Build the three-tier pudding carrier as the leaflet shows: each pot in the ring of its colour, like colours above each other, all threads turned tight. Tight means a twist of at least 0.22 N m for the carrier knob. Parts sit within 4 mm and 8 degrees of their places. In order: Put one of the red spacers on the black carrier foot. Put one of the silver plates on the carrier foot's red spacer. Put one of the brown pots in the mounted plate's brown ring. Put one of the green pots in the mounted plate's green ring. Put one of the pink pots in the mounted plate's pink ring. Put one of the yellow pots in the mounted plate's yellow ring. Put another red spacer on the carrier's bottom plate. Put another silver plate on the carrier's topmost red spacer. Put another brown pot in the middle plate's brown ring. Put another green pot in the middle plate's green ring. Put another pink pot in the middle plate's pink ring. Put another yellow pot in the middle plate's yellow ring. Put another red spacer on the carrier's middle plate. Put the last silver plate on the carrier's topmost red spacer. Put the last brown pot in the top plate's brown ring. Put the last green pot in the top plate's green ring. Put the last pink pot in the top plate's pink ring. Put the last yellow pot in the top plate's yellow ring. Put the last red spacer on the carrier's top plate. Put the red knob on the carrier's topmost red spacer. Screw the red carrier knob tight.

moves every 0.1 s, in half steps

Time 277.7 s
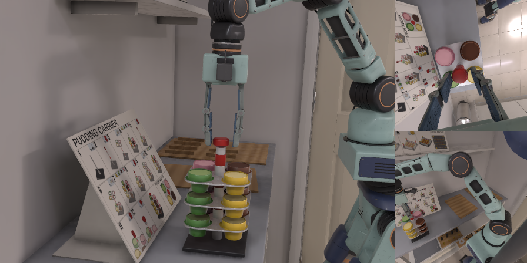C512 R517559503500600500600500498048e580471562

R498500500500402500500
R500500500500396500500
R500500500500396500500
R500500500500396500500
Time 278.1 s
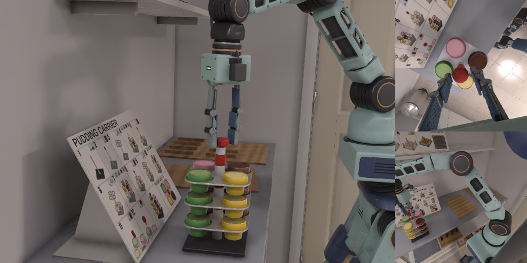C512 R517559503500600500573500568048e577472566

R498500500502398500500e481510518
R500500500502398500500
R500500500500398500500
R500500500500396500500
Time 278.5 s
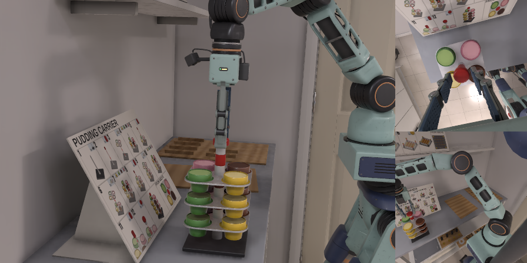C512 R517559503500600500504500600048e573474569

R498500500500396500500
R498500500502396500500e479516518
R500500500502396500500
R500502500502398500500
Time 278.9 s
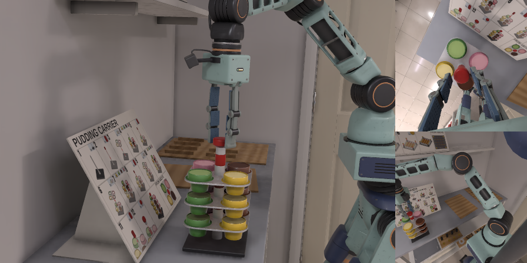C512 R516559503500600500432500573048e569477573

R500500500500396500500
R500500500500398500500
R500500502502396500500e479518516
R500502500502396500500
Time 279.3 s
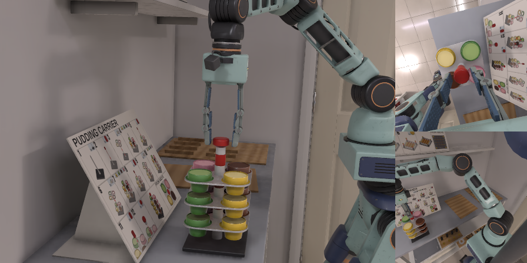C512 R517559503500600500400500503048e566480576

R498500500500396500500
R500500500500398500500
R500500500502398500500e482522512
R500502500502398500500
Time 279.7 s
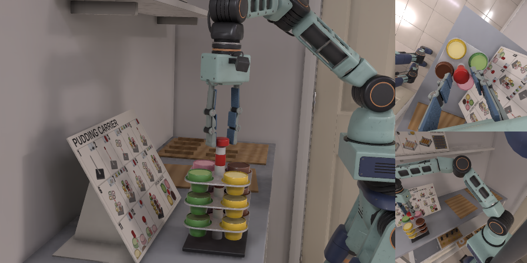C512 R517559503500600500427500431048e562484579

R498502500502398500500
R500500502500408500500
R500500500500420500500e487518509
R500500500500440500500
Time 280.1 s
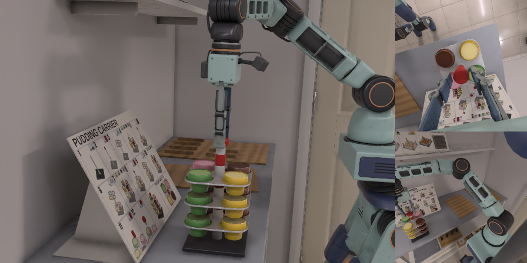C512 R517559503500600500488500401048e559488581

R500500500500458500500
R500500500500480500500
hold
R500500500500500500500
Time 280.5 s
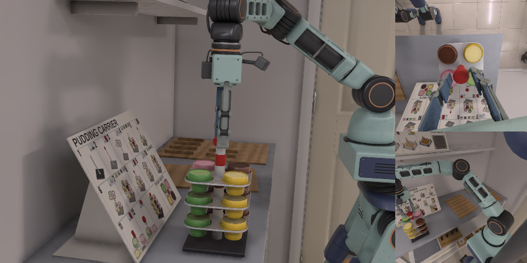C512 R516559503500600500508500400048e558489581

R500500500500500500480
hold
hold
hold
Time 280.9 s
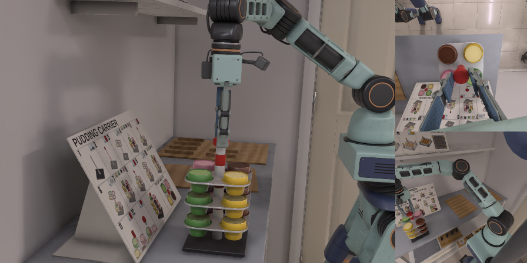C512 R516559503500600500508500400037e558489581

R500500500500504500500
R500500500500518500500
R500500500500536500500
R500500500500556500500
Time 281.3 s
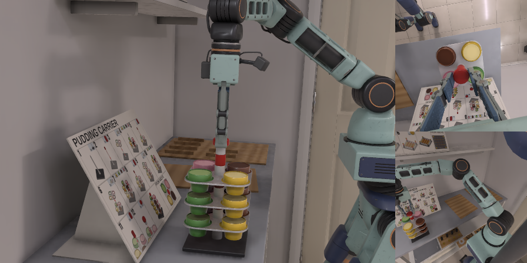C512 R516559503500600500488500401037e558488581

R500500500500574500500e509488494
R500500500500588500500
R502500500500598500500
R502500500500604500500e517482491
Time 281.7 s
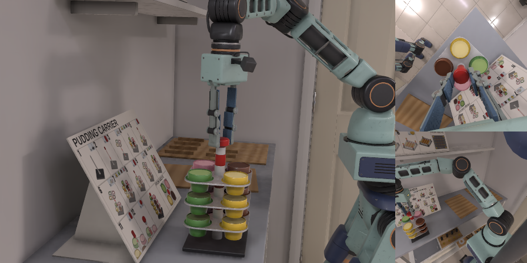C512 R516559503500600500428500431037e561485579

R502500500500604500500
R502500500498604502500
R502500500498604502500
R502500500500604500500e516484489
